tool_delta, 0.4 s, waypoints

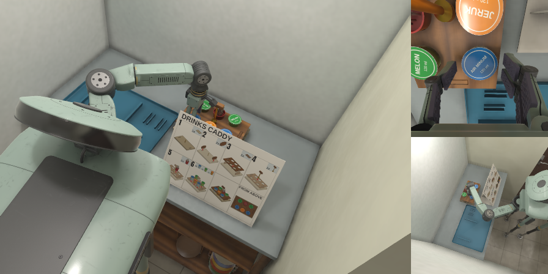R 96 1113 971, 0 100 0, -46 0 -89, 72. Base. Camera 1219, 10 79 61, 99 -13 0

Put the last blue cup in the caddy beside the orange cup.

R487501428500500500540 B500500500
